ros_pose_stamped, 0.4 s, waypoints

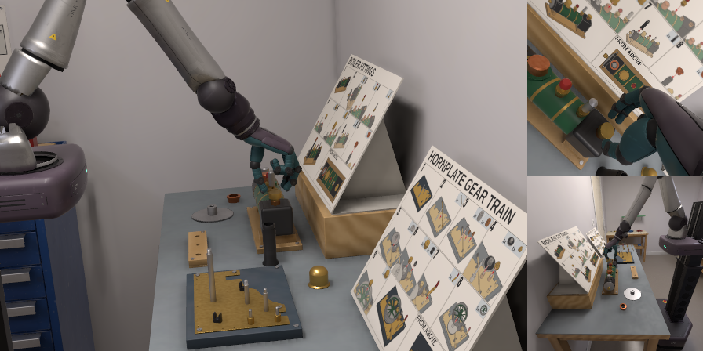R 536 97 137, 0 -2 -100, 97 25 -1, 32, tips 15 23 124, 24 71 125, 7 71 126, -10 40 66, -22 39 59. Base. Camera 416 -1392 584, 6 96 -27, 99 -8 -6
pose: {position: {x: 0.5363, y: 0.0971, z: 0.1367}, orientation: {x: 0.614, y: 0.789, z: -0.007, w: 0.004}}
gripper: {position: 0.0324}
thumb: {thumb_x: 0.0150, thumb_y: 0.0233, thumb_z: 0.1242}
index: {index_x: 0.0239, index_y: 0.0708, index_z: 0.1249}
middle: {middle_x: 0.0066, middle_y: 0.0706, middle_z: 0.1255}
ring: {ring_x: -0.0097, ring_y: 0.0401, ring_z: 0.0657}
little: {little_x: -0.0216, little_y: 0.0392, little_z: 0.0591}
base: {forward: 0.0000, left: 0.0000, turn_left: 0.000}

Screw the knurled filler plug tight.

pose: {position: {x: 0.5368, y: 0.0960, z: 0.1235}, orientation: {x: 0.407, y: 0.913, z: 0.001, w: 0.002}}
gripper: {position: 0.0306}
thumb: {thumb_x: 0.0151, thumb_y: 0.0251, thumb_z: 0.1242}
index: {index_x: 0.0239, index_y: 0.0688, index_z: 0.1249}
middle: {middle_x: 0.0066, middle_y: 0.0676, middle_z: 0.1250}
ring: {ring_x: -0.0097, ring_y: 0.0402, ring_z: 0.0658}
little: {little_x: -0.0212, little_y: 0.0391, little_z: 0.0581}
base: {forward: -0.0001, left: -0.0001, turn_left: -0.001}
